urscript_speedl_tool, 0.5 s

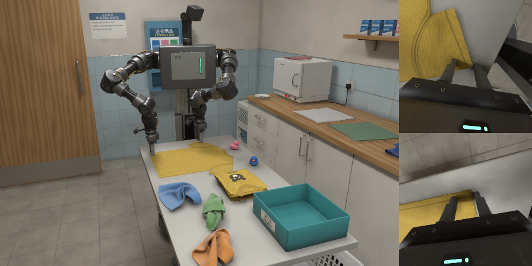R -291 720 1686, 0 100 -1, -29 1 96, 41. L -12 720 1872, 0 100 -1, -29 1 96, 42. Base. Camera 1533, -1 34 94, 100 2 0

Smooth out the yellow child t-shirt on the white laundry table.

speedl(in_tool([0.001, -0.012, -0.003, 0.01, 0.00, -0.01]), a=5) # right
rq_move(198) # right
speedl(in_tool([0.000, -0.011, -0.003, 0.00, 0.00, -0.01]), a=5) # left
rq_move(200) # left
set_base([0.000, 0.000, 0.000])
